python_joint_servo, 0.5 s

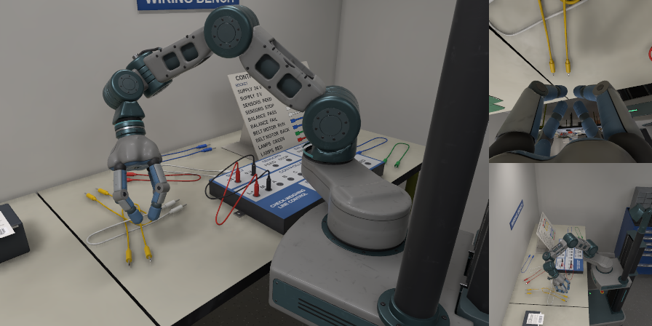R joints 40 -61 44 82 -61 60 -116, 445 189 917, -45 29 -84, -89 -24 39, 23, tips 0 -21 158, 21 0 157, 0 21 157, -21 0 158. Torso joints 580. Base. Camera -93 601 1317, 53 -75 -41, -82 -58 0
arm.servo_j([0.694, -1.073, 0.768, 1.433, -1.062, 1.049, -2.031])
arm.gripper.move(0.023)
arm.move_thumb(0.000, -0.021, 0.158)
arm.move_index(0.021, 0.000, 0.157)
arm.move_middle(0.000, 0.021, 0.157)
arm.move_ring(-0.021, 0.000, 0.158)
torso.move(0.580)
base.move(0.000, 0.000, 0.000)

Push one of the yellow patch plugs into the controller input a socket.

arm.servo_j([0.667, -1.041, 0.807, 1.410, -1.091, 1.045, -2.055])
arm.gripper.move(0.024)
arm.move_middle(0.000, 0.022, 0.157)
arm.move_ring(-0.022, 0.000, 0.157)
